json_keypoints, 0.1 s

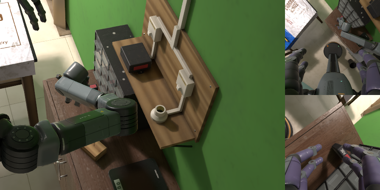R 683 -65 99, 32 17 -93, 93 13 34, 61, tips 22 -41 176, 22 40 176, -22 41 176, -22 -40 176. L 452 27 725, 0 0 -100, 0 -100 0, 151, tips 22 88 176, 22 -88 176, -22 -88 176, -22 88 176. Camera -441 -709 1748, 60 18 -78, 40 -91 10
{"right": {"points": [644.9, -84.9, 211.3, 645.4, -70.3, 85.5, 721.1, -59.5, 113.4], "thumb": [22.1, -40.6, 176.1], "index": [22.1, 40.1, 176.2], "middle": [-22.1, 40.6, 176.2], "ring": [-22.1, -40.2, 176.2]}, "left": {"points": [452.0, 27.2, 845.1, 452.1, -58.5, 725.1, 451.8, 112.8, 725.1], "thumb": [22.1, 87.6, 175.9], "index": [22.1, -87.6, 175.9], "middle": [-22.1, -87.6, 175.9], "ring": [-22.1, 87.7, 175.9]}}

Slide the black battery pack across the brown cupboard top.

{"right": {"points": [651.6, -68.7, 218.7, 651.8, -71.4, 92.0, 726.3, -50.2, 118.0], "thumb": [22.1, -40.8, 176.1], "index": [22.1, 40.4, 176.2], "middle": [-22.1, 40.6, 176.3], "ring": [-22.1, -40.5, 176.3]}, "left": {"points": [452.2, 27.5, 844.8, 452.4, -58.3, 725.0, 452.1, 113.0, 724.7]}}
